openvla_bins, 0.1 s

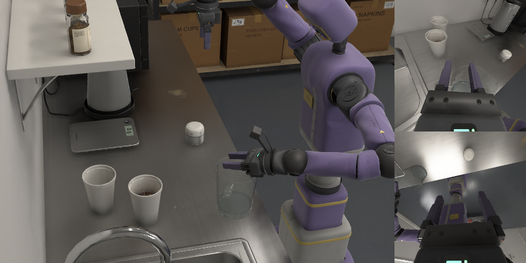R 22 -269 1653, -3 82 57, -14 -56 81, 68. L 87 76 1492, -88 -1 47, 40 -54 74, 34. Camera 1106, 2 -83 -56

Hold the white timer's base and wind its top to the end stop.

127 130 130 127 132 130 255 126 124 133 128 128 128 126
